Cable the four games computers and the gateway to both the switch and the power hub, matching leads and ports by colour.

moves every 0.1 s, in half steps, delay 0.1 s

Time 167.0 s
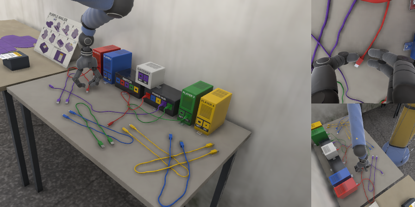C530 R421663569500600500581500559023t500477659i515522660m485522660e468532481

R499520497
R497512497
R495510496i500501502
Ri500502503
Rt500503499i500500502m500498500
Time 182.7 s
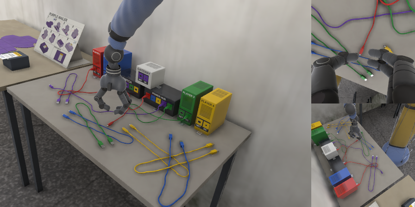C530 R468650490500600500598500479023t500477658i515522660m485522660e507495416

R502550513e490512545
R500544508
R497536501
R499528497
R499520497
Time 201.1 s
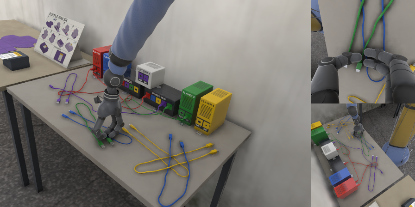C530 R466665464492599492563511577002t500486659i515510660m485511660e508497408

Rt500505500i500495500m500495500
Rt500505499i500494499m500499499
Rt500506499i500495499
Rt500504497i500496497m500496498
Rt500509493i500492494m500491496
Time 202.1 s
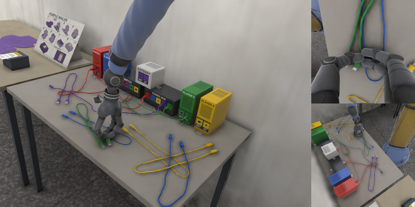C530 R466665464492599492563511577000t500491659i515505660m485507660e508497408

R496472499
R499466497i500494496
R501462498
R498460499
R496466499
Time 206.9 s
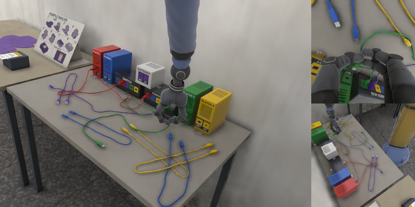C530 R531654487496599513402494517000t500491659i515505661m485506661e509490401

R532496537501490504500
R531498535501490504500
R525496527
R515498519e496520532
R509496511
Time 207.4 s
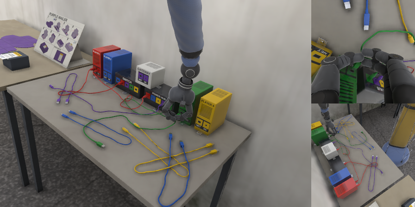C530 R539654495492599513401490511000t500491659i515505661m485506661e508496407

R507498511t500510494i500491495m500491495
R506504508501498498500t500511492i500490494m500490494
R504504508503498497500t500513491i500489493m500489493
R504504508508500496500t500514490i500487492m500487492
R503502505508500494500t500515489i500486491m500486491
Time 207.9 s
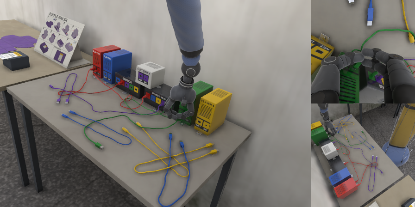C530 R540654497494599514401492511000t500492659i515505661m485507661e508496409

R503502505508498496500
Rt500513491i500487493m500487492
R503500505502500501500t500511493i500489494m500489493
Rt500508494i500491495m500491494
Rt500506496i500492497m500493496
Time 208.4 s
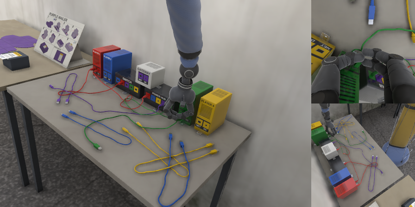C530 R541654497497598518401495511000t500492659i515506661m485507662e508495407

Rt500504497i500494497m500495496
hold
hold
hold
hold
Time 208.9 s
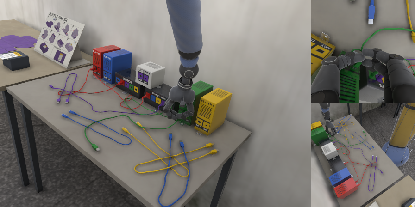C530 R541654497497598518401495511000t500492659i515506661m485507662e508495407

hold
hold
R503502505505498497500
R505502506511498493500m500494497
R506502508516498488500
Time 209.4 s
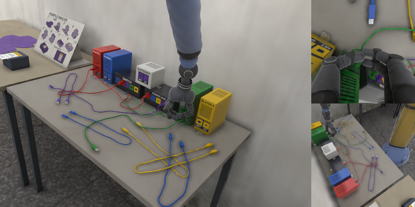C530 R541654498499598520401497511000t500493659i515506661m485508662e508494406

R509500511516498488500t500503498
R512500514513498492500t500503497
R515498519508498496500t500504497
R516500522
R518502524i500492497m500492496
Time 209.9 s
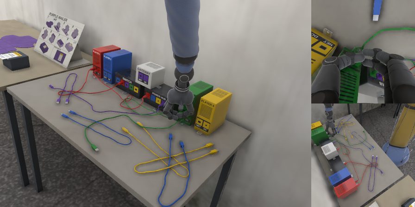C530 R542654499507596529401504510000t500493659i515507661m485508662e509492403

R519502525t500504496i500491496
R519502525
hold
R518500524t500502497i500492497m500491496
hold
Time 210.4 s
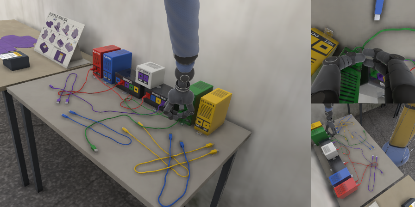C530 R543654499507596529401504510000t500494659i515508661m485510662e509493403

hold
hold
Rt500503497i500491496m500489496
hold
R512500521t500504496m500488496
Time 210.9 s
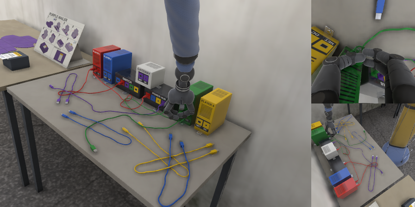C530 R543654499507596528401505509000t500494659i515507662m485512662e509493404

R507498513t500499498i500497497m500493497
R501496503t500490500i500507498m500503498
R498496499t500484500i500514498m500510498
R499494497t500482501i500515500m500512499
R501492498t500481502i500513501m500509500
R500492494t500486501i500505500m500503500
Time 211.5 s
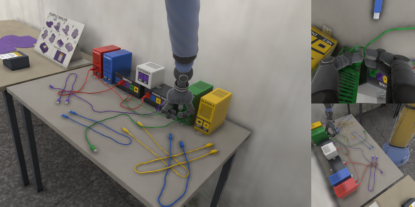C530 R542654500508595529401505510011t500484659i515518660m485518660e509492403

R494494492t500489501i500501500
R497494491501500503500i500499500
R495496494t500496501
Rt500499501
R497498497t500501501
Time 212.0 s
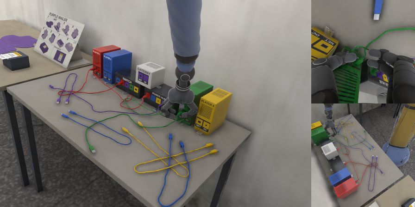C530 R542653499506595530401503510028t500471658i515522660m485522660e509491401

Rt500502501
Rt500503501
Rt500503501
Rt500503501
R497494497t500503500
R494486494
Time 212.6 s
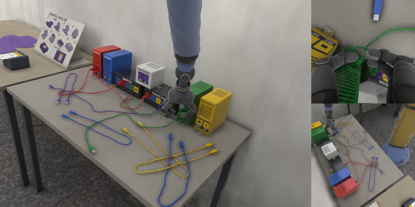C530 R542653499506595530401503510024t500475659i515522660m485522660e509490401

R488474486497500501500
R478462476493502502500
R461454463488508505500
R445456454485518508500
R431464447484534510500
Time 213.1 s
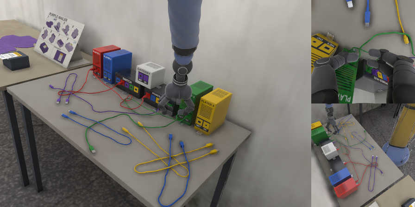C530 R536646493505597524401502513023t500477659i515522660m485522660e509486396

R417476445488548513500
R407486443491562514500
R402492444493570515500
R400496444494574513500
R398496443494574513500
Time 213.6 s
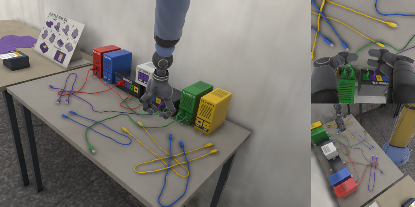C530 R514642479503599514420494560023t500477659i515522660m485522660e509479389

R398498443495574511500
R400496444495576509500e500498487
R400498444495576509500e500504487
R400498446495576509500
R400500444493574508500
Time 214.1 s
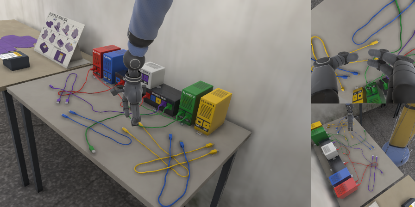C530 R489642464503600509476492597023t500477659i515522660m485522660e509477384

R402500444494574506500
R402506444494576506500
R404510447494574505500
R411514449494568505500
R426514456495558503500
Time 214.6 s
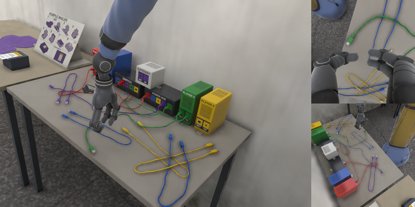C530 R463644451501600503541497591023t500477659i515522660m485522660e509479386

R447512469496542501500
R464506480497526501500
R483502488499514502500
hold
hold
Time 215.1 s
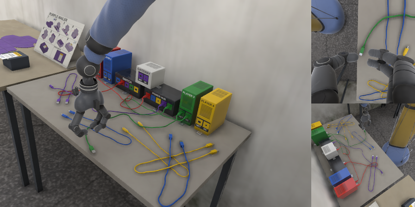C530 R454646445500600500565499576023t500477659i515522660m485522660e509483391

hold
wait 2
R496506501
R494518505500498500500
R489536509
R488548513500498500500
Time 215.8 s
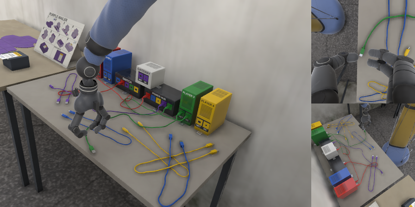C530 R453648445500600500565500576023t500477659i515522660m485522660e509484392

R486554512500496500500
R491552510
R492544504
R496534499
R497522497
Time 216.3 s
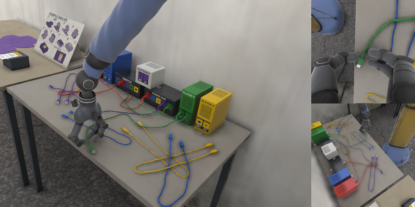C530 R451662449500600500563500577023t500477659i515522660m485522660e509494402

R499512497
hold
hold
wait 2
Rt500504500i500496500m500496500
Ri500495500m500495500
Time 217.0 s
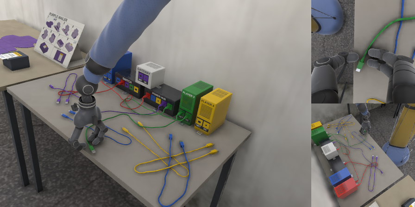C530 R451665448500600500563500577023t500477659i515522660m485522660e508496404

Rt500504500i500495500m500495500
Rt500504500i500495500m500495500
Ri500495500m500495500
Rt500503500i500495500m500495500
Rt500504500i500495500m500495500
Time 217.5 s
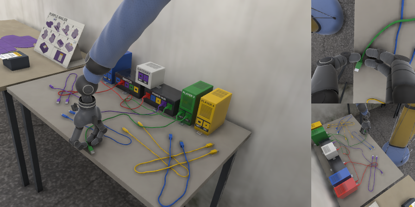C530 R451665448500600500563500577010t500483659i515515660m485515660e508496404

Rt500504500i500495500m500495500
Rt500505499i500495500m500495500
Rt500505499i500495500m500495500
Rt500505500i500494500m500495500
Rt500505499i500494499m500500499
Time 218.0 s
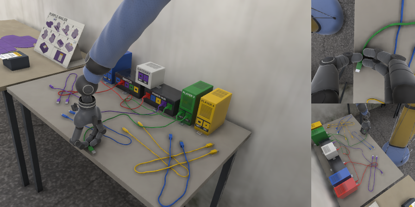C530 R451665448500600500563500577000t500488659i515509661m485508661e509496404

Rt500501499i500498499m500499499
Rt500505496i500495496m500495497
Rt500508494i500493495m500492496
Rt500508495
hold
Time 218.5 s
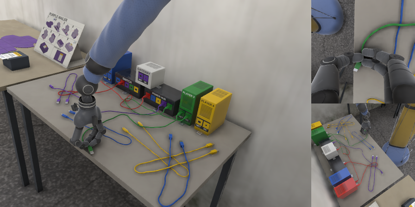C530 R451665448500600500563500577000t500489659i515506660m485506660e509496404

hold
hold
Rt500508495m500493496
Ri500493496m500492496
hold
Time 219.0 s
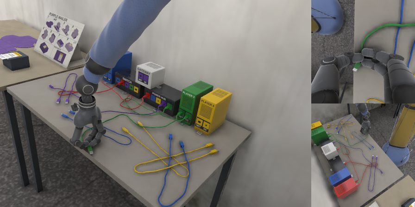C530 R451665448500600500563500577000t500490659i515506660m485506660e508496404

Rt500508495
Rt500509495i500493496
Rt500509494m500492495
Ri500492496m500491495
R498494499t500510494
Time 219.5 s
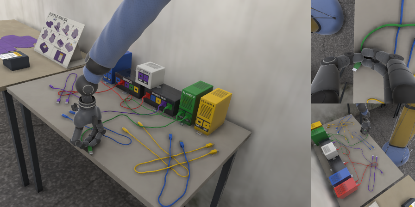C530 R451665448500600500563500577000t500490659i515505660m485506661e509496404

R498490499i500492495
R497484497i500492495m500490494
R497478497t500511493i500491495
R498470499
R498464499i500491494
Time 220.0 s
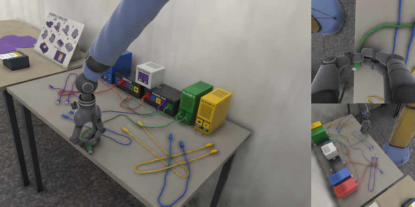C530 R451663448500600500563500577000t500491659i515505660m485506661e509494403

R499460497m500489493
R499462497t500512492i500490494
R499470497
R498478499m500488493
R498488499
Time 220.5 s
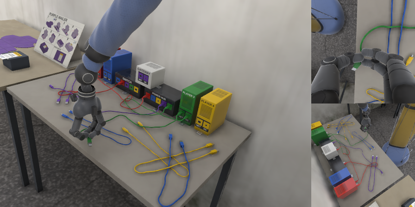C530 R451654448500600500563500577000t500491659i515505660m485506661e509489398

R498494499t500513491i500489493
Rm500488492
hold
R498496499500498500500t500514491m500487492
R500492508500492500500i500488493
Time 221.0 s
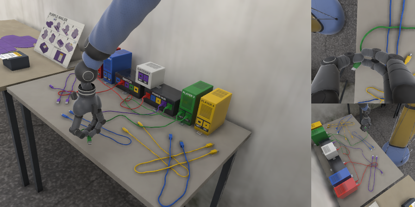C530 R451653448500600500563500577000t500491659i515505660m485506661e509489398

R501488523500482500500t500514490m500487491
R503478545502468501500t500515490i500488492m500486491
R506470563502452501500
R510466583504438501500
R510468595503430503500
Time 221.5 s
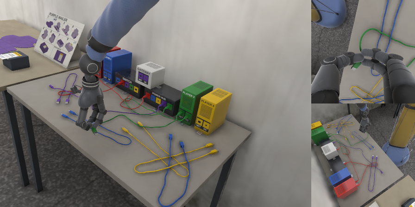C530 R452648459499600501539499592000t500491659i515504660m485506662e509489399

R511476604506426502500
R511484606506426502500
R511492606506426500500
R512496609508426500500e493526555
R510498608509424499500e490522560
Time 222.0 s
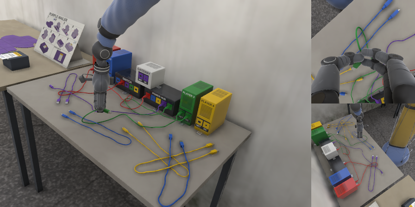C530 R455644487496600504475495597000t500491659i515504660m485506662e508494408

R514496617509418499500
R514498616509420499500
R513502605509426499500
R511506604511426497500
R511510604511428497500
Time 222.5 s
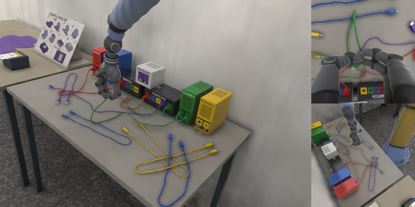C530 R459645516492599507420490559000t500491659i515504660m485506662e505501423

R512516596509436497500
R514520584509446497500
R515524566508460496500e479518554
R517522545505476497500e482514545
R513516527e487512527
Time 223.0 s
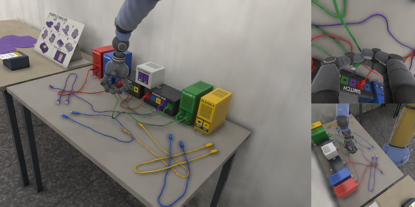C530 R463651538490599509402489514000t500491659i515504660m485506662e499508439

R507510511503498499500e491514514
R504504501
hold
hold
R496496499
hold
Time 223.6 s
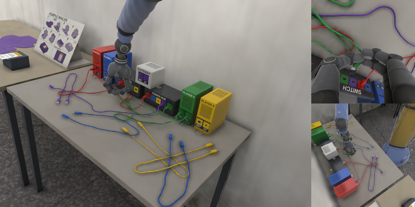C530 R465653540490599510401489511000t500491659i515504660m485506662e498509443

hold
hold
R505498506
R514498517503498499500i500488492
R524500531506498500500
